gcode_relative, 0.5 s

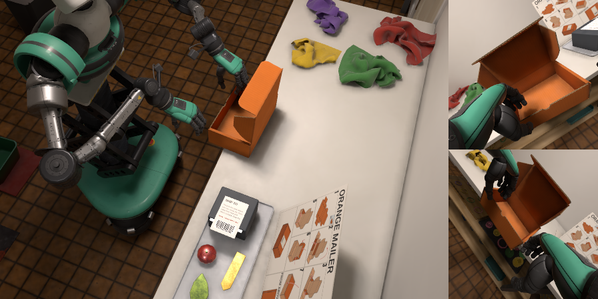R 428 -113 900, 3 -4 -100, 96 29 2, 54, tips 15 11 125, 21 79 125, 4 80 125, -12 81 122, -28 83 109. L 507 76 907, 6 -15 -99, -99 10 -8, 37, tips 15 -21 125, 21 -72 126, 4 -73 126, -12 -73 121, -27 -76 109. Base. Camera 819 -864 2073, -18 51 -84, 94 34 0

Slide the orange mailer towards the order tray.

T1 G91 G1 X1.0 Y-1.6 Z-4.5 A0.0 B0.0 C0.0 S51.5
T1 M100 (thumb) 0.0 1.6 -0.1
T1 M100 (index) 0.0 4.7 0.8
T1 M100 (middle) 0.0 2.8 1.2
T2 G91 G1 X3.8 Y-3.9 Z-46.2 A0.2 B4.0 C-0.5 S36.6
